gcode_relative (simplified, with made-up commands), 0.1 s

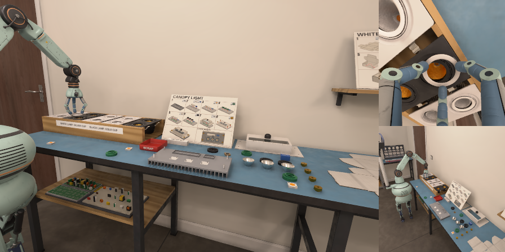R -49 -505 941, 0 1 -100, 92 40 0, 55, tips 0 -35 146, 30 18 146, -31 20 146. Base. Camera -1104 465 1150, 29 -93 -22, -95 -30 3

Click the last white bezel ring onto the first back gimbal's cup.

G91 G1 X17.6 Y-17.3 Z0.2 A0.0 B0.0 C0.0 S40.6
